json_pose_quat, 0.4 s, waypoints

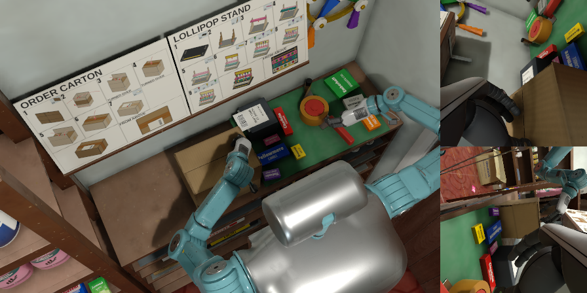R 417 -384 155, 60 18 -78, -13 98 13, 44, tips 15 17 124, 21 76 125, 4 77 125. L 448 10 209, 44 24 -86, -58 81 -7, 37, tips 14 -21 124, 21 -73 126, 4 -73 125. Base. Camera -154 285 1648, 40 -16 -90, -46 -89 -5
{"right": {"position": [0.417, -0.384, 0.155], "rotation": [0.319, -0.040, 0.943, 0.082], "gripper": 0.044, "thumb": [0.015, 0.017, 0.124], "index": [0.021, 0.076, 0.125], "middle": [0.004, 0.077, 0.125]}, "left": {"position": [0.448, 0.010, 0.209], "rotation": [0.256, -0.302, 0.917, 0.046], "gripper": 0.037, "thumb": [0.014, -0.021, 0.124], "index": [0.021, -0.073, 0.126], "middle": [0.004, -0.073, 0.125]}, "base": [0.000, 0.000, 0.000]}

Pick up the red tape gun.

{"right": {"position": [0.410, -0.418, 0.082], "rotation": [0.356, -0.057, 0.932, 0.023], "thumb": [0.015, 0.018, 0.124]}, "left": {"position": [0.448, 0.011, 0.199], "rotation": [0.250, -0.303, 0.918, 0.046], "gripper": 0.038, "thumb": [0.024, -0.021, 0.125], "index": [0.022, -0.074, 0.126]}}
